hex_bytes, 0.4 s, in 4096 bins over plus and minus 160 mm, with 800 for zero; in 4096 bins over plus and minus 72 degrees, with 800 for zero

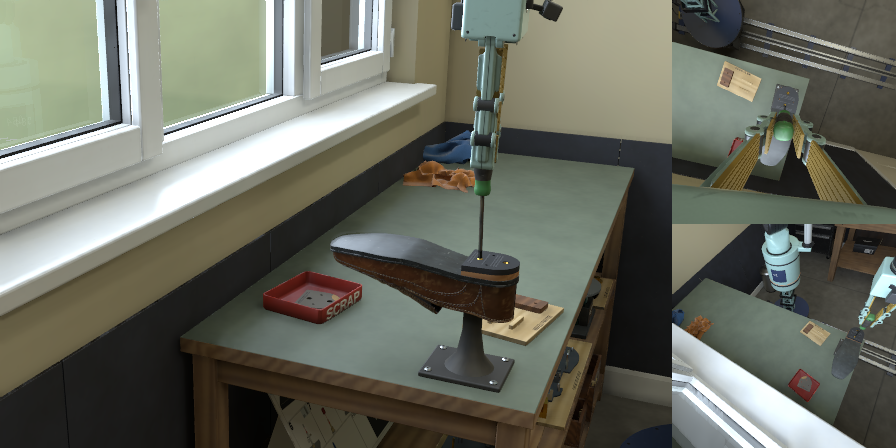R 225 289 1267, -1 100 1, -28 1 -96, 31. Base. Camera 1429, 1 31 95, 100 -2 0

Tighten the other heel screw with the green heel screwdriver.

80E7E2802810804BDBFFC800800800
